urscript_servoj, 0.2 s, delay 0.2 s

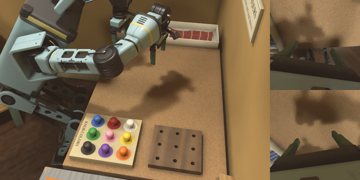R joints 138 28 -83 78 98 -105 79, 591 -167 949, 1 0 -100, -45 -90 0, 110. L joints 142 7 -80 96 108 -100 64, 420 -41 958, 0 0 -100, -47 -88 0, 110. Torso joints 268. Base. Camera 476 -1257 1730, 0 74 -67, 100 -1 -1
servoj([2.4078, 0.4840, -1.4453, 1.3615, 1.7133, -1.8283, 1.3702]) # right
rq_move(0) # right
servoj([2.4799, 0.1233, -1.3931, 1.6804, 1.8818, -1.7404, 1.1210]) # left
rq_move(0) # left
set_torso([0.268])
set_base([0.000, 0.000, 0.0000])

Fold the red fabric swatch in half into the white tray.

servoj([2.4089, 0.4842, -1.4454, 1.3629, 1.7141, -1.8300, 1.3714]) # right
servoj([2.4801, 0.1237, -1.3920, 1.6818, 1.8825, -1.7399, 1.1225]) # left
set_base([0.001, 0.001, 0.0005])
